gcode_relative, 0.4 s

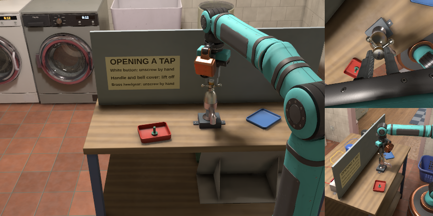R 596 -76 1043, 0 0 -100, -77 -64 0, 22. Camera -413 582 1646, 78 -35 -52, -42 -91 -2

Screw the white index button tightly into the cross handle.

G91 G1 X-0.1 Y0.0 Z-0.3 A-0.1 B0.0 C-47.7 S13.4
